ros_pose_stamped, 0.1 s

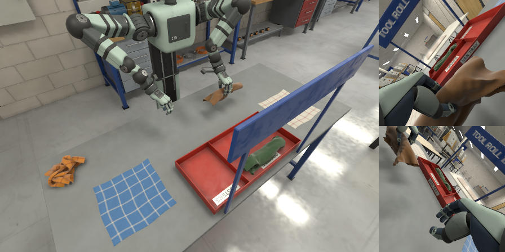R 419 -271 140, 5 9 -99, 91 40 8, 21, tips 13 23 104, 17 56 105, 3 56 106, -11 56 102. L 463 72 120, 17 -1 -99, -99 0 -17, 17, tips 14 -14 105, 15 -45 106, 3 -43 106, -10 -40 103. Base. Camera 1082 -582 770, -58 39 -72, 57 82 -1
right_pose: {position: {x: 0.4189, y: -0.2709, z: 0.1397}, orientation: {x: -0.544, y: -0.838, z: -0.053, w: 0.004}}
right_gripper: {position: 0.0208}
right_thumb: {thumb_x: 0.0127, thumb_y: 0.0226, thumb_z: 0.1043}
right_index: {index_x: 0.0174, index_y: 0.0559, index_z: 0.1049}
right_middle: {middle_x: 0.0032, middle_y: 0.0561, middle_z: 0.1056}
right_ring: {ring_x: -0.0108, ring_y: 0.0557, ring_z: 0.1020}
left_pose: {position: {x: 0.4627, y: 0.0722, z: 0.1203}, orientation: {x: -0.705, y: 0.704, z: -0.063, w: 0.057}}
left_gripper: {position: 0.0173}
left_thumb: {thumb_x: 0.0139, thumb_y: -0.0138, thumb_z: 0.1053}
left_index: {index_x: 0.0154, index_y: -0.0447, index_z: 0.1060}
left_middle: {middle_x: 0.0032, middle_y: -0.0428, middle_z: 0.1059}
left_ring: {ring_x: -0.0105, ring_y: -0.0399, ring_z: 0.1030}
base: {forward: 0.0000, left: 0.0000, turn_left: 0.000}

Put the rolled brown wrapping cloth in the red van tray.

right_pose: {position: {x: 0.4178, y: -0.2700, z: 0.1404}, orientation: {x: -0.544, y: -0.838, z: -0.053, w: 0.004}}
right_gripper: {position: 0.0209}
right_thumb: {thumb_x: 0.0128, thumb_y: 0.0223, thumb_z: 0.1045}
right_index: {index_x: 0.0173, index_y: 0.0559, index_z: 0.1049}
right_middle: {middle_x: 0.0032, middle_y: 0.0560, middle_z: 0.1056}
right_ring: {ring_x: -0.0108, ring_y: 0.0558, ring_z: 0.1023}
left_pose: {position: {x: 0.4614, y: 0.0729, z: 0.1209}, orientation: {x: -0.705, y: 0.704, z: -0.062, w: 0.057}}
left_gripper: {position: 0.0027}
left_thumb: {thumb_x: 0.0136, thumb_y: -0.0352, thumb_z: 0.1002}
left_index: {index_x: 0.0162, index_y: -0.0324, index_z: 0.1012}
left_middle: {middle_x: 0.0038, middle_y: -0.0370, middle_z: 0.1029}
left_ring: {ring_x: -0.0100, ring_y: -0.0366, ring_z: 0.1011}
base: {forward: 0.0033, left: -0.0016, turn_left: 0.000}
